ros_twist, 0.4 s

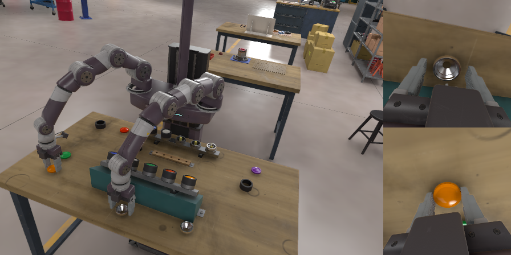R 489 -402 870, 0 1 -100, 1 -100 -1, 50. L 573 16 877, 1 0 -100, 0 -100 0, 74. Base. Camera 1213 452 1752, -82 -24 -53, -34 94 10

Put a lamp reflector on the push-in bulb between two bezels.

right_twist: {linear: {x: 0.000, y: 0.000, z: 0.000}, angular: {x: 0.00, y: 0.00, z: 0.00}}
right_gripper: {position: 0.040}
left_twist: {linear: {x: 0.000, y: 0.000, z: -0.001}, angular: {x: 0.00, y: 0.01, z: 0.00}}
left_gripper: {position: 0.041}
cmd_vel: {linear: {x: 0.000, y: 0.000}, angular: {z: 0.000}}
